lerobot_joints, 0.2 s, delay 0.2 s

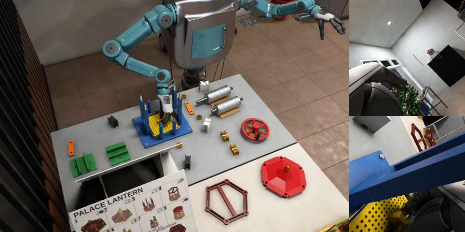R joints 17 72 -33 126 21 -70 48, 426 -399 51, 0 -34 -94, 100 1 0, 7, tips 15 36 125, 22 58 125, 4 58 125. L joints -15 47 54 122 57 -45 5, 450 543 304, 70 12 -71, -70 -12 -71, 96, tips 15 12 123, 21 -106 124, 4 -106 125. Torso joints 294. Base. Camera 1356 -734 1246, -59 26 -76, 40 92 0
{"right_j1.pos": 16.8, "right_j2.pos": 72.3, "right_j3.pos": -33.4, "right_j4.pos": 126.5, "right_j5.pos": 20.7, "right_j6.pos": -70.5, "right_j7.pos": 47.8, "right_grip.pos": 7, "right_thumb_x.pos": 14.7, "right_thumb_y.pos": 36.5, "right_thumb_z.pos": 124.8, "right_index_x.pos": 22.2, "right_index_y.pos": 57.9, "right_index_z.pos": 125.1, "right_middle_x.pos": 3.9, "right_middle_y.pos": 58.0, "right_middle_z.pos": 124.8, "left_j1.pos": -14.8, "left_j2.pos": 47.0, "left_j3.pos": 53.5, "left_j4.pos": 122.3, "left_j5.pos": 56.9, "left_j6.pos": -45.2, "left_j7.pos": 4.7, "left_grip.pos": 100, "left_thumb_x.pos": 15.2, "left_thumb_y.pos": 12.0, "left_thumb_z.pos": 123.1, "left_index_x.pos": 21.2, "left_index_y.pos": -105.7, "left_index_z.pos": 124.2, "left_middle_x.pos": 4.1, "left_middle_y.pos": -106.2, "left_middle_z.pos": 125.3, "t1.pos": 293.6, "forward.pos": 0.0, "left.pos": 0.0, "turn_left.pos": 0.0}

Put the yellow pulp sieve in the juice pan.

{"right_j1.pos": 16.3, "right_j2.pos": 71.9, "right_j3.pos": -33.6, "right_j4.pos": 125.9, "right_j5.pos": 19.8, "right_j6.pos": -69.9, "right_j7.pos": 48.0, "right_grip.pos": 11, "right_thumb_x.pos": 14.5, "right_thumb_y.pos": 34.0, "right_thumb_z.pos": 125.1, "right_index_x.pos": 22.3, "right_index_y.pos": 60.4, "right_index_z.pos": 125.2, "right_middle_x.pos": 3.6, "right_middle_y.pos": 60.5, "right_middle_z.pos": 125.1, "left_j1.pos": -14.8, "left_j2.pos": 47.0, "left_j3.pos": 53.6, "left_j4.pos": 122.3, "left_j5.pos": 56.9, "left_j6.pos": -45.2, "left_j7.pos": 4.7, "left_grip.pos": 100, "left_thumb_x.pos": 15.2, "left_thumb_y.pos": 12.0, "left_thumb_z.pos": 123.1, "left_index_x.pos": 21.2, "left_index_y.pos": -105.7, "left_index_z.pos": 124.2, "left_middle_x.pos": 4.1, "left_middle_y.pos": -106.2, "left_middle_z.pos": 125.3, "t1.pos": 293.6, "forward.pos": 0.0, "left.pos": -0.2, "turn_left.pos": 0.0}
